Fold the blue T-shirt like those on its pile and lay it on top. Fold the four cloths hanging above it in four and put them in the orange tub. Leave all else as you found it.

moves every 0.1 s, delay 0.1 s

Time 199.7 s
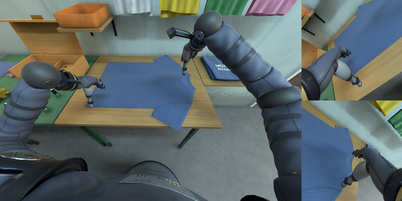C551 R540571365500600500517500598096t515488623i521606624m504606625r487607622l472604602e595558297 L434590330500600500483500402096t515512623i521394624m504394625r487393622l472396602e375589271 E510552

hold
E500490
E499465
E498431
E496401
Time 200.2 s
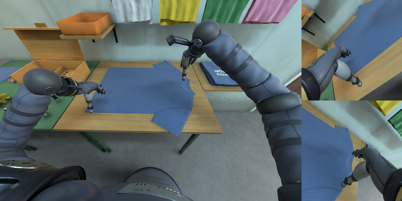C547 R540573364500600500517500599096t515488623i521606624m504606625r487607622l472604602e595559296 L434591329500600500483500401096t515512623i521394624m504394625r487393622l472396602e375591270 E510547

E496387
E496393
E497418
hold
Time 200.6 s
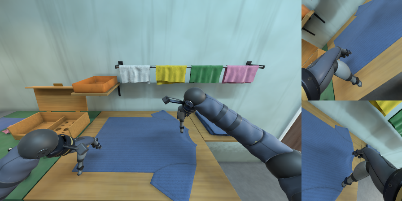C521 R538583360500600500515500599096t515488623i521606624m504606625r487607622l472604602e594569294 L432601324500600500485500401096t515512623i521394624m504394625r487393622l472396602e375601263 E509521

hold
hold
hold
hold
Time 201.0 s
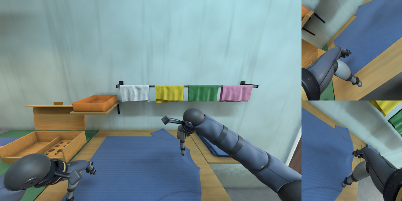C514 R537586360500600500515500599096t515488623i521606624m504606625r487607622l472604602e594572294 L432604323500600500485500401096t515512623i521394624m504394625r487393622l472396602e374604262 E509514

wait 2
R499505493t500502501i500499500m500499500r500499500l500499500 L496502502t500498500i500501500m500501500r500501500l500501500e497498495
R497511485500499500500t500508502i500496501m500498500r500496500l500498501 L490505504500499500500t500492502i500504501m500502500r500504500l500502501e495498489
R495518476500498500500t500503501i500498501l500498501 L485509506500498500500t500495501m500504500l500502501e497503485
R494522470500497500500t500513503i500492502m500494500r500495500l500497502 L481511508500497500500i500504501m500504500r500503500
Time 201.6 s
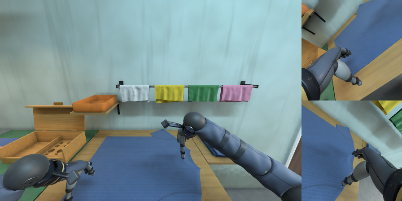C514 R536590354500600500513500599096t515493625i521603625m504605625r488603622l472603603e596575293 L428606325500600500487500401095t515507624i521398625m504396625r488397622l472397603e373604259 E509514

R493525468500497500500t500501500i500497500m500497500l500500501 L479511509500497500500t500497501i500503501m500501500r500503500l500503502
R493525467499497500500t500504501i500497501m500499500r500496500l500496502 L478511509500497500500t500491501i500506501m500501500r500505500l500504502
R492525467499497500500t500516501i500492501m500497500 L478512509500497500500t500498500i500501500l500502501
R493524468500497500500t500501499i500496500m500495500r500495500l500496502 L478512509500497501500t500490501i500505501m500504500r500504500l500503502
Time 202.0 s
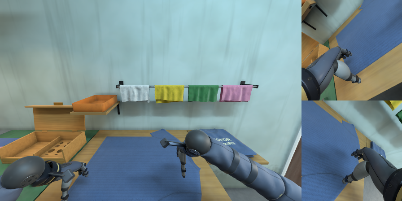C514 R533599342500600500509500600088t515497626i521599626m504602625r488599622l472598606e599582289 L419611328501600499491499400086t515501625i521403626m504398625r488401622l472401605e374607254 E509514

R493525468500497500500t500497498i500499499 L478512509501497501500t500502499i500500499r500503500l500499499
R493525467499497500500t500493498i500502499m500495500r500495500l500498501 L479512509501497500500t500499499i500502499m500505500r500505500l500501501
R493525467499497500500t500500499i500498499m500495500e505513491 L479512509500497500500t500501499i500501499m500505500l500504502
R493524468499497500500t500509501i500496500m500497500r500496500l500497501 L479511509500497500500t500497500i500504500m500505500r500505500l500505502
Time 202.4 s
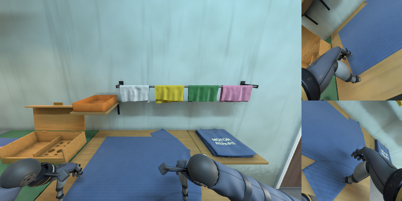C514 R530610328500600500505500600081t515499625i521595626m504595625r488594622l472595607e602589285 L410616332500600500495500400081t515500625i521405625m504403625r488406622l472403606e375610249 E509514

R494521471t501524500i500488501m500494500 L480510509500497500500t500497500i500505500m500505500r500503500l500503501
R495519475500498500500t500501500i500499500m500499500r500497500l500498501 L483509508t500497500i500505500m500505500r500503500l501503501
R496515481500498500500t500504500i500496500m500497500 L488507505500498501500t500493500m500502500
R497510487t499490499i500503499r500499500 L492504503t500482500i500508501m500505500
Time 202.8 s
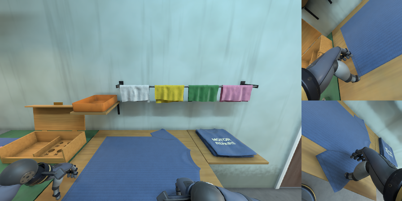C514 R527620315500600500501500600065t515510625i521588626m504591625r488590622l472592608e604596280 L402620336500600500499500400070t515495625i521410625m504409625r488410622l473408608e376612247 E509514

R498505493 L496502502t500497500i500503500m500502500
R499501498 Lt500506500i500499500m500501500
L500500500
hold
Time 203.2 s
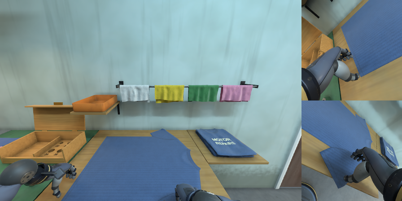C514 R527621313500600500501500600069t515505624i521589625m504590625r488590622l472591609e604597280 L400621336500600500499500400065t515492625i521412626m504411625r488410622l473408608e376612247 E509514

E498501
E481517
E452545
E421574
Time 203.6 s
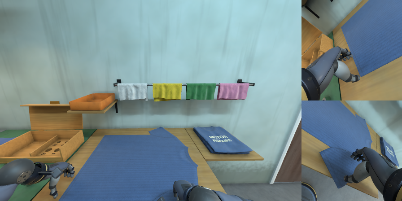C516 R523620315500600500497500600070t515505624i521589625m504589625r488590622l472591609e601596284 L396620332500600500503500400070t515496625i521411626m504411625r488410622l473408608e375611242 E506516

E404591
E408586
E434562
hold
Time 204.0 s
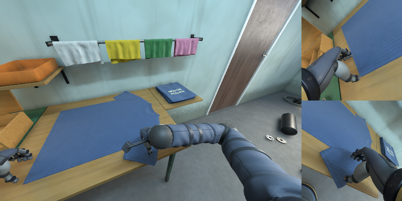C538 R486611320500600500458500591070t515505624i521589625m504589625r488590622l472591609e570587323 L362611286500600500543500410070t515496625i521411626m504411625r488410622l473408608e379602195 E483538

hold
hold
hold
hold
hold
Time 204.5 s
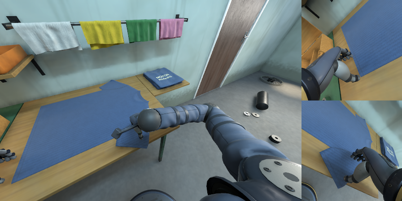C541 R481610320500600500453500588070t515505624i521589625m504589625r488590622l472591609e565586327 L359610279500600500547500412070t515496625i521411626m504411625r488410622l473408608e380601189 E480541

hold
E512504
E539513
E571523
E595531
E602533
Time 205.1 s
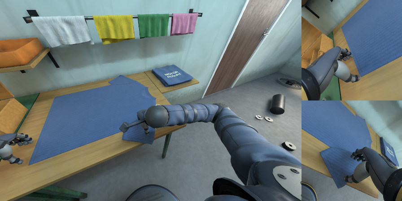C544 R498609322500600500470500595070t515505624i521589625m504589625r488590622l472591609e581584314 L371609304500600500530500405070t515496625i521411626m504411625r488410622l473408608e375599212 E490545

E588528
E557518
hold
hold
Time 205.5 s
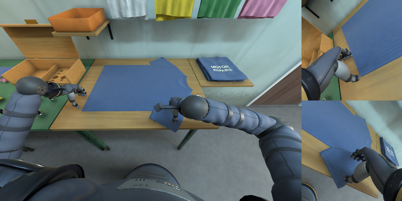C550 R528607318500600500503500600070t515505624i521589625m504590625r488590622l472591609e604582283 L403607343500600500497500400070t515496625i521411626m504411625r488410622l473408608e376597254 E509551

hold
hold
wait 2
Rt500501500r500499500 Lt500499500i500501500m500501500r500501500l500501501
Ri500499500m500499500 Lt500496500i500502500m500502500
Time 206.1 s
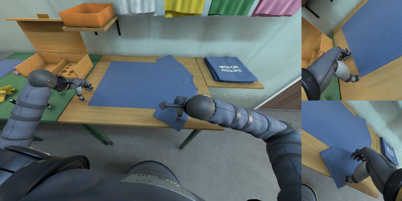C551 R531606317500600500507500600070t515505624i521589625m504590625r488590622l472591609e606582280 L407606347500600500494500400070t515496625i521411626m504411625r488410622l473408608e377597259 E512552

Lt500499500i500501500m500501500
Lt500494500i500503500m500502500
Rt500502500i500497500m500497500r500498500l500498501 Lt500499500m500502500r500503500l499501500
R500501499t501506500m500498500 L500501499t500495500
R500502499t500503500i500497500m500497500r500497500l500497501 Lt500485499i500508500m500505500r500505500l499503500
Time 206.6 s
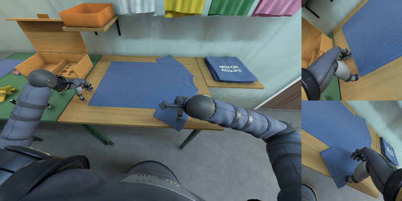C551 R531606317500600500507500600067t515506624i521588625m504588625r488589622l472591609e606582280 L407606347500600500494500400063t515491625i521414626m504413625r488412622l473412610e377597259 E512552

R500503499t500506500i500496500r500497500l500497500 L501502499t500500499i500501500m500501500l500500499
R500504499t501514499i500491500m500495500r500495500l500495500 L501504499t500489498i500508499m500506499r500505500l500502499
R500505499t500502500i500498500m500499500 L500505498t500503500i500501500m500504500l499500499
R500505498t500510499i500494500m500495500r500496500l500497500 L500506498t500499500i500504500r500504500l499495498
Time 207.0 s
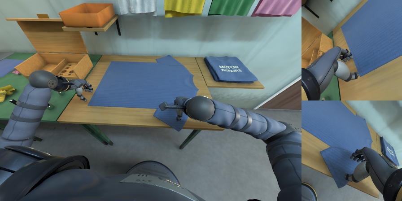C551 R531608317500600500507500600050t516517624i521580625m504584625r488584622l472585609e606583279 L407608347500600500494500400048t515483624i521421625m504418625r488418622l474420611e378598258 E512552

R500507497t499496500i501500500l500498500 L500507497t500501500i500501500m500499500r500504500l499500498
R500508498t500499500i500498500m500496500r500497500l500497500 L500508497t500492500i500504500m500501500r500505500l499502498
R500508498m500497500 L500508498t500499500i500501500l499498498
R500509498 L500509498t501489498i500507499m500505499l499501499
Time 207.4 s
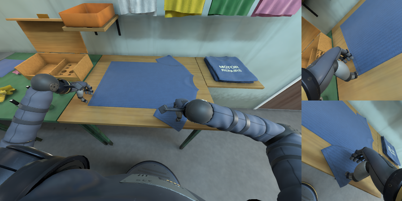C551 R531611316500600500507500600048t515516624i521579625m504580625r488580622l472581609e607585278 L407611345500600500494500400043t515480624i521424625m504420625r488423622l473422610e379600256 E512552

R500512498 L500512497t500502500i500501500m500503500
R501513498 L500513497t500496500i500503500m500501500l500503500
R501508498 L500508499t499506502i500498501m500501501
hold
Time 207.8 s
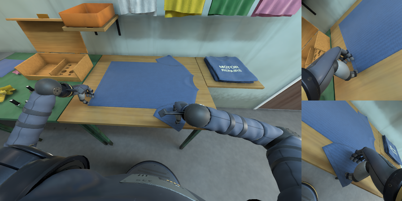C551 R531616315500600500507500600048t515516624i521579625m504578625r488579622l472581609e607587275 L407616344500600500494500400037t515477624i521427625m504423625r488424622l472422609e380602253 E512552

L500500500t500504500i500498500
Lm500501500
hold
R500501500 L500501500
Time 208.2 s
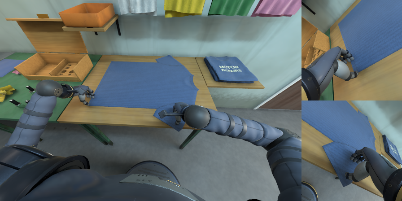C551 R531616315500600500507500600048t515516624i521579625m504578625r488579622l472581609e607587275 L407616344500600500494500400042t515481624i521425625m504424625r488424622l472422609e380602253 E512552

R500502500 L500502500
R500504500 L500504500
R500505500 L500504500
R500505500 L501504500
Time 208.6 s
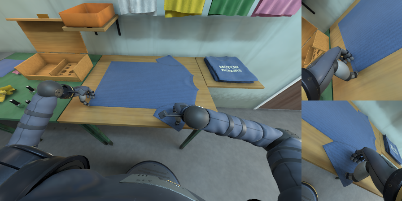C551 R531617315500600500507500600048t515516624i521579625m504578625r488579622l472581609e607587275 L407617344500600500494500400042t515482624i521425625m504424625r488424622l472422609e380602252 E512552

R500504500 L501504500
R500503500 L500504500
R500503500m500501500
hold
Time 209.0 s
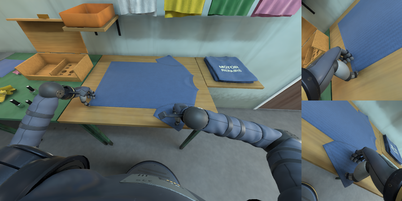C551 R531618315500600501507499600047t515516624i521578625m504578625r488579622l472581609e607588275 L407618345500600500494500400042t515482624i521425625m504425625r488424622l472422609e381603252 E512552

hold
R500503501t500504500i500498500m500499500r500493500l500494500 L500503500t500496500i500502500m500501500r500506500l500506500
R500503502t501513498i500493499m500497499 L500503501t501487498i500507499m500503499
R500503503t502527494i500486498m500493499e502498500 L500503502t502475494i500513498m500507499
R500503503t504538487i499479495m500489497r500497500l500497500e500497501 L500503503t503465487i500520495m500511498r500503500l501503500
R500502502t503532487i499480495m500488498r500496500l500496500 L500502502t503471488i499518495m500511498r500504500l501504500
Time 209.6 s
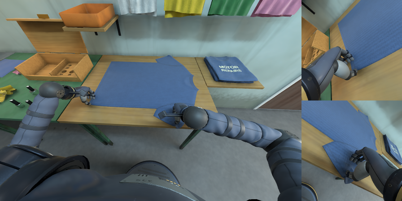C551 R531618316500600501507499600031t516527622i521573625m504574624r488573622l472575609e607588275 L407618345500600500494500400025t516469622i521430625m504428624r488430622l472428609e381603252 E512552

R500502501t501515495i500487497m500491499r500494500l500493500 L500501502t501487495i499512497m500508499r500506500l500506500
R500501502t500502501i500493499r500493500l500493500 L500501502t498525510i500491504m500496503r500501500l500500499
R501501503t499497503i500495500m500498501r500493500l500493500 L500501502t498522509i501491503r500501500l500501500
R501501503t499494504i500496500r500494500l500494500 L500501503t498520507i501491503m500495503r500499500l500499500
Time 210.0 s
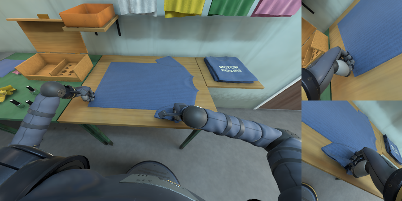C551 R531619317500600500507500600000t518548617i521562623m504562622r488567622l472568609e608587275 L407619346500600500494500400000t517452617i520441623m504438623r488435622l472432609e381603253 E512552

R500501503t499492504i500498500m500500501r500495500 L500502503t499506502i501495502m500499502r500502500l500502500
R500502503t499493503m500500501r500496500l501496500 L500502503t500502501m500498501r500503500l500503500
R500501503t499495502i500501501 L500503502t500494499i500501500m500499500r500505500l500506500
R500501503 L500503502t501487496i500505498m500502499r500505500
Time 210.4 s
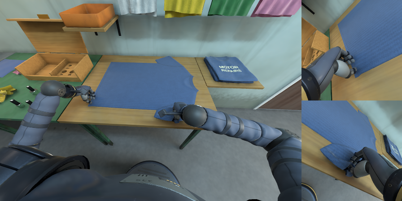C551 R531619318500600500507500600004t516540621i521558623m504561623r488560622l472562609e607587275 L407618347500600500494500400017t515468624i521437625m504436625r488436622l472434609e380602255 E512552

R500502503t500501501i500500501m500500501r500499500l500499500 L500503503t502480493i499509497m500504499
R500502504t501509497i500495499m500497500r500499500l500499500 L500502503t503474488i499514495m500507498
R501502504t502517493i500492497m500495499r500498500 L500502503t503474486i499514494m500507497
R501502503t503522489i500488495m500493498r500498500l500498500 Lt503478487i500515494m500507497r500501500l500501500
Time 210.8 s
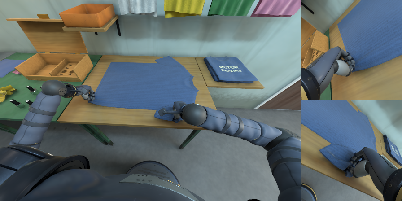C551 R531619319500600500507500600002t516541622i521557624m504560624r488558622l473560609e607587276 L407619348500600500494500400000t516451619i521443623m504440623r488440622l472438609e381602255 E512552

R501502503t503525488i499486495m500493498r500498500 L500501503t504480488i499516493m500505498r500502500l500502500
R500501503t504529484i499483493m500493497l500498500 Lt505480488i499517493m500505499l500503500
R500501503r500498500l500498500 L500501502i499518493m500505499r500502500
R500502502t503526486i499482493m500494498r500497500l500497500 Lt500516507i501497502m500497503
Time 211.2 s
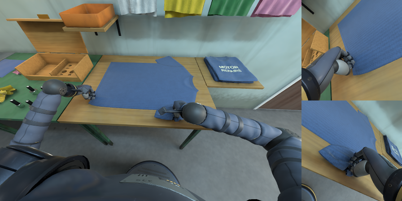C551 R532619320500600500507500600000t516544621i522557624m504554623r488556622l473558609e607587276 L407619349500600500494500400000t515447617i521442623m504444622r488442622l472440609e380602256 E512552

Rt502522489i498484494m501496499 Li499500502m500499503
Rt503525487i498482493m501495499 Lt499511507i498501502m500500503r500505500l500505500
Rt504531482i498478491m501493497r500498500l500498500 L500502501i499502501m500503501
Rt504532481i497477490m500492497 Lt500497501i500505500m500504501r500505500l500505500
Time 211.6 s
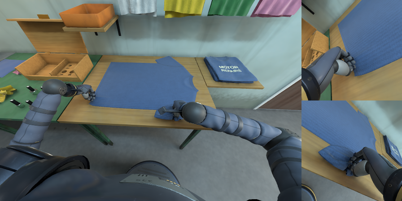C551 R532619321500600501507499600000t516545621i522557625m504554623r488553622l472555609e607587276 L407618349500600500494500400001t515460624i521444625m504444625r488444622l472442609e380602256 E512552

Rt505532480m500491496 Lt500494500i500506500m500505500r500505500l501506500
Rt506533480i499476489r500499500l500499500 Lm500505500r500505500
Rm501491496r500499500l500499500 Li500506498m500505500r500504500
Ri498475489 Lt501488497i499507498m500502499l500502500
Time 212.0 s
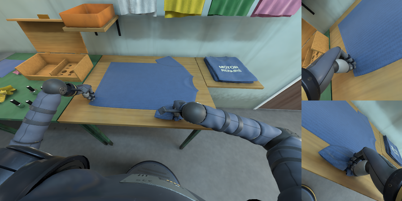C551 R532618321500600501507499600000t516545621i522558625m504553623r488552622l472554609e607587276 L407618349500600500494500400000t514458626i521448626m504449625r488451622l472449609e380602257 E512552

Rt505533479r500499500l500499500 Lt504471488i498515494m501505497
Rt505534479m501490495 Lt507457476i497522489m501509494
Rr500499500l500499500 Lt508454472i497526487m501511494
Ri499474488 Lt508457473
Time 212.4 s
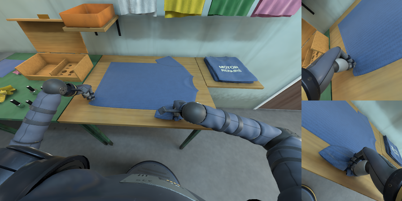C551 R531618321500600501506499600000t515545622i521557626m504553624r488551622l472552609e607587276 L407618349500600500494500400000t514452624i522449626m504450625r488453622l472451610e380602257 E512552

hold
hold
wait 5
L500495500
L500488499t509460475i497524488m502511494
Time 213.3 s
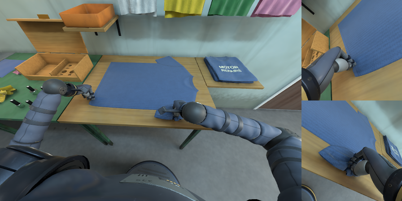C551 R531618321500600501506499600000t516545622i521557626m504553624r488550622l472552609e607587276 L407618349500600500494500400000t513450623i522450626m503450625r488453622l472451609e380602257 E512552

L500489500t507471484i498517492m502507496r500498500l500497500
Rr500499500 L500495500500501500500t504491495i499508496m501503498r500497500l500496500
L501499499500503500500t503514501i500492500m500492501r499486501l500489500
L501500499500504500500t502509501i500500499m500499500r500496500l500496500
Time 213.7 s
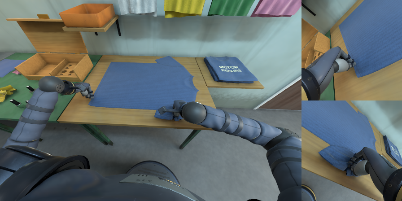C551 R531618321500600501506499600000t516545622i521557626m504553624r488549622l472552609e607587276 L407615349500600500492500400000t513452623i522448626m503448625r488448622l472446609e379601257 E512552

L501500499500504500500t502515501i500492499m501491500r500492499l500494500
L501500499500505500500t501506501i500497500m501497500r500499499
L501500499500507500500t500511500i500490500m500490500r500491500l500494500
L502500499500508499500t500504500i500496500m500496500r500496500l500495500
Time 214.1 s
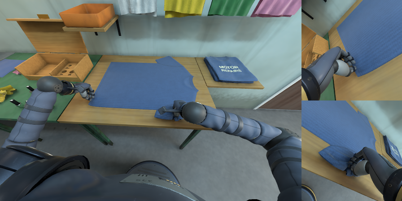C551 R531618321500600501506499600000t516545622i521557626m504553624r488549622l472552609e607587276 L408615348500600500485500401007t515464624i521442625m504442625r487442621l472441609e379600257 E512552

L502500499500509499500t500509500i500492500m500491500r500491500l500490500
L502500499501510500500t500503500i500497500m500497500r500497500l500494500
L502500499501512500500t500508500i500493500m500493500r500493500l500492500
L503500499500513500500t500503500i500497500m500497500r500497500l500497500
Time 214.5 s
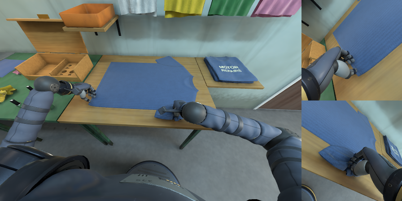C551 R532618321500600501506499600000t516545622i521557626m504553624r488549622l472552609e607587276 L408615347500600501471501404022t515471624i521435625m504434625r487434622l472432610e378599256 E512552

L503500499500513500500t500507500i500493500m500494500r500493500l500493500
L503500499500514500500t500503500i500497500m500497500r500497500l500497500
L503500499500515500500t500506500i500494500m500494500r500494500l500494500
L503500499500515500500i500497500m500497500r500497500l500497500
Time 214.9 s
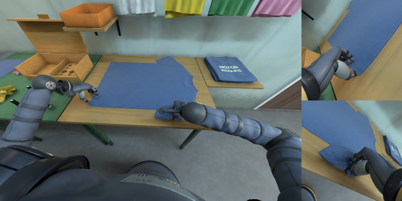C551 R531618321500600501506499600000t516545622i521557626m504553624r488549622l472552609e607587276 L410615347500600501452501412034t515477624i521429625m504428625r487428622l472426610e377598256 E512552

L503500499500515500500t500506500i500495500m500495500r500495500l501495500
L503501499501515499500
L503501499501513499500t501504500i500496500m500496500r500496500l500496500
L502500499500511500500m500497500r500497500
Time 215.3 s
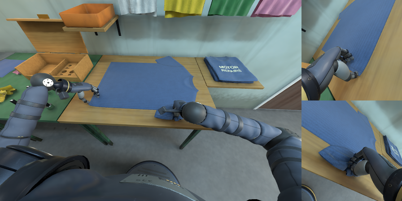C551 R531618321500600501506499600000t516545622i521557626m504553624r488549622l472552609e607587276 L411615346501600502434502425045t514483624i521423625m504423625r487423622l473421610e376596258 E512552

L502500500500509500500t500502500
L501500500500506500500
L501500500500503500500t500501500
hold
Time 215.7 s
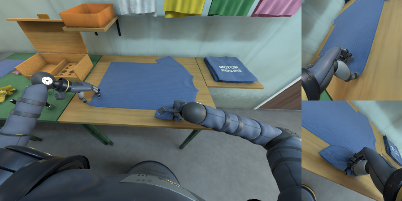C551 R532618321500600501506499600000t516545622i521557626m504553624r488549622l472552609e607587276 L412614346502600502425502434049t515485624i521422625m504421625r487420622l472419610e376595260 E512552

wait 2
L501501501
L502502502
L504502503
L505502504
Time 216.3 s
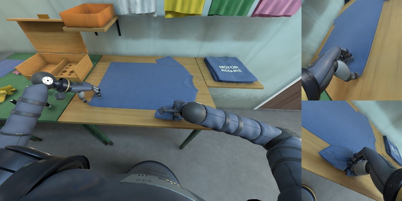C551 R532618321500600501506499600000t516545622i521557626m504553624r488549622l472552609e607587276 L412615346502600502425502434049t515486624i521421625m504421625r487420622l472419610e376595260 E512552

L505503504
L504504504
L503506502
L501507501
